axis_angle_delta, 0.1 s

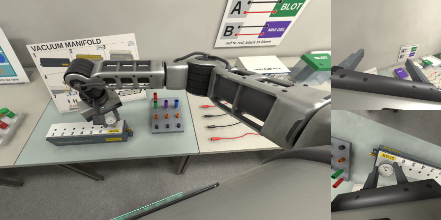R 413 86 120, 0 0 -100, -29 96 0, 39. L 427 88 612, 75 -66 -7, -66 -74 -13, 110. Base. Head -18 54. Camera 109 -23 538, 56 -18 -81, -31 -95 0

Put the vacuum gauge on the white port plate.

right position: 0.0 0.0 -0.4; rotation: 0.82 0.37 0.44 0.1; gripper: 3.5
left position: 0.0 0.0 0.0
base: 0.0 0.0 0.0
